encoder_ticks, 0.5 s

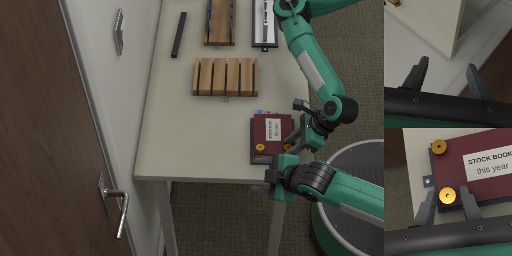R joints 73 -11 -100 98 -140 99 111, 449 193 55, 57 -2 -82, -3 -100 0, 37. L joints 63 89 -74 120 -84 31 -149, 545 374 175, 59 -50 -64, 9 82 -56, 60. Torso joints 601. Base. Camera 606 1166 1345, 8 -62 -78, -100 -6 -5
2873,1928,909,3164,450,3176,3315,37,2766,3056,1202,3412,1094,2402,349,60,601,0,0,2048

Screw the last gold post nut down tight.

2851,1954,992,3119,585,3141,3224,37,2766,3056,1201,3412,1094,2401,348,60,601,0,0,2048
